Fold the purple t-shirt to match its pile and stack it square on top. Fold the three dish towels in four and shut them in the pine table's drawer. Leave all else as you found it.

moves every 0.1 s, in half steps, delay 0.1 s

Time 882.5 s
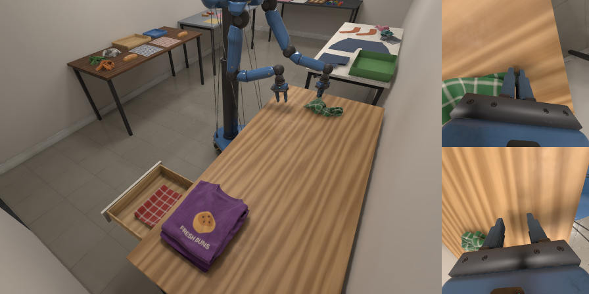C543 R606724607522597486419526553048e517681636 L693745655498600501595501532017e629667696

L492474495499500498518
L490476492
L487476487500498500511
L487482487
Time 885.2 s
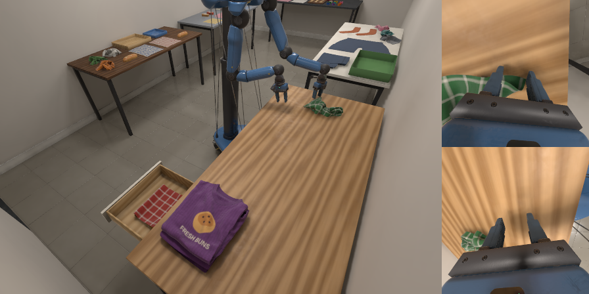C543 R606724607522597486419526553048e517681636 L689746655500600500589500546050e624670698

L506502484
L507500488
L504500495
L502498499500500500497
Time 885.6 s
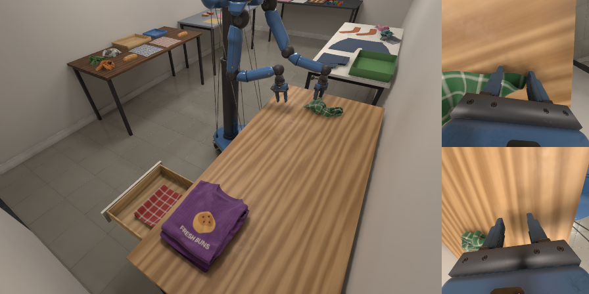C543 R606724607522597486419526553048e517681636 L690747652500600500589500546050e627668696

L498500501
hold
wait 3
L499500498
L495500496499498498500
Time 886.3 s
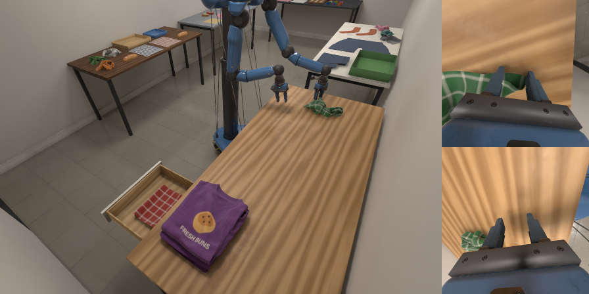C543 R606724607522597486419526553048e517681636 L690747652500600500589500546047e627668696

L495498496
L496500498
L498500497
hold
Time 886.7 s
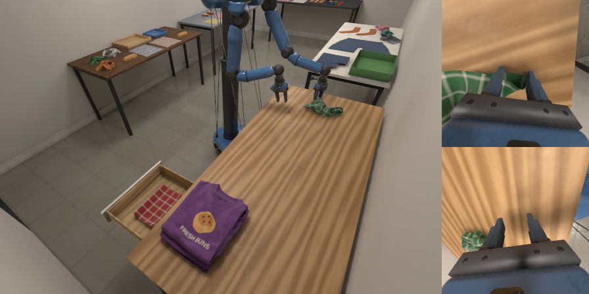C543 R606724607522597486419526553048e517681636 L689747651500600500589500546047e626668696

hold
hold
hold
L500502500
L500506500
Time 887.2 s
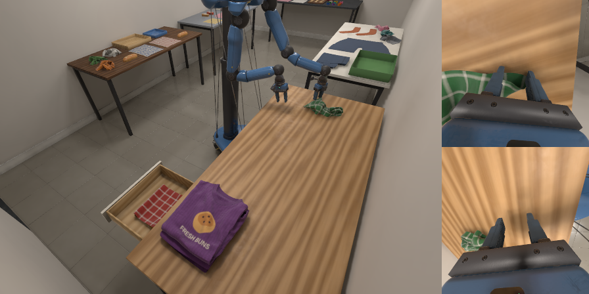C543 R606724607522597486419526553048e517681636 L689747651500600500589500546047e626668696

L500508500
L500506500
L501506502
L501508502500500500495
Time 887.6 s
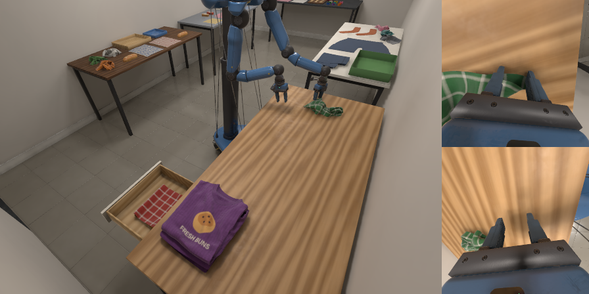C543 R606724607522597486419526553048e517681636 L689748651500600500589500546047e626668695

hold
L498506501
hold
hold
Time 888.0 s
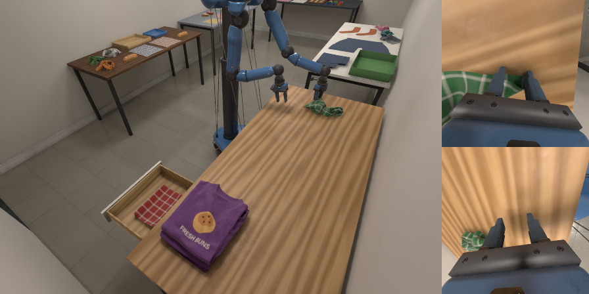C543 R605724607522597486419526553048e517681636 L689748651500600499589500546042e626668695

L499508503
L499508503500500500494
hold
hold
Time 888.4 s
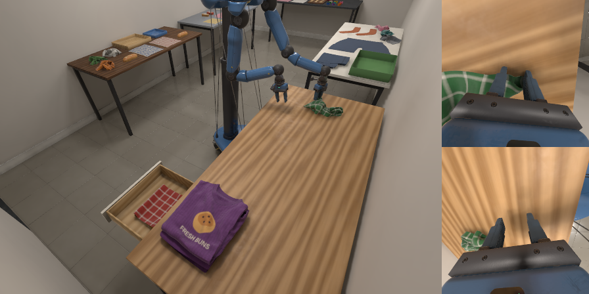C543 R605724607522597486419526553048e517681636 L689748651500600499589500546036e626668696

hold
L498506501503500501494
hold
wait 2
L499508503500500500495
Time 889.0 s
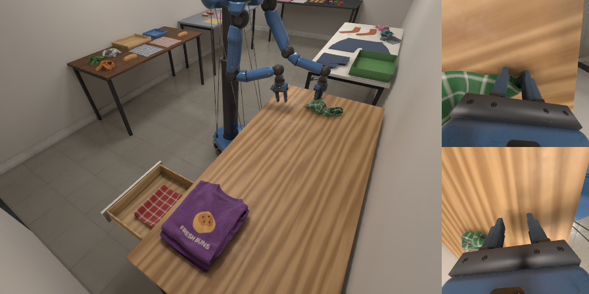C543 R606724607522597486419526553048e517681636 L689748651500600500589500546031e626668695

hold
L499506503
hold
L499508503500498500494
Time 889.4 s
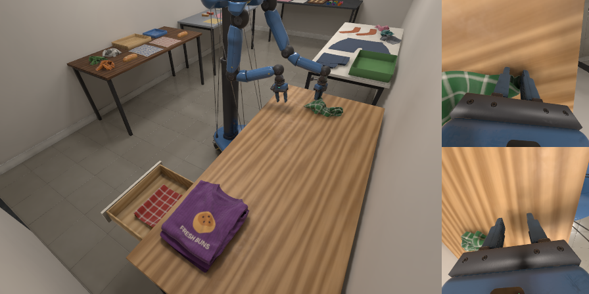C543 R605724607522597486419526553048e517681636 L689748651500600499589500546026e626668695

hold
hold
hold
L498506501503500501495
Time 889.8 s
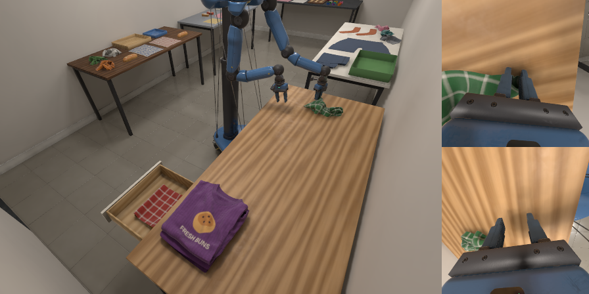C543 R605724607522597486419526553048e517681636 L689748651501600499588500547020e626668696

hold
L499508503
hold
L499506503500500500494
hold
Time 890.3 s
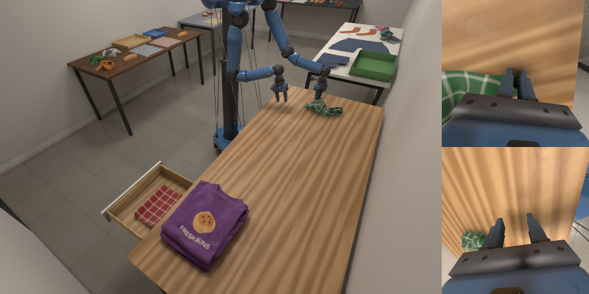C543 R605724607522597486419526553048e517681636 L689748651500600499588500547010e626668696

hold
L498508501
L498508501501500502497
hold
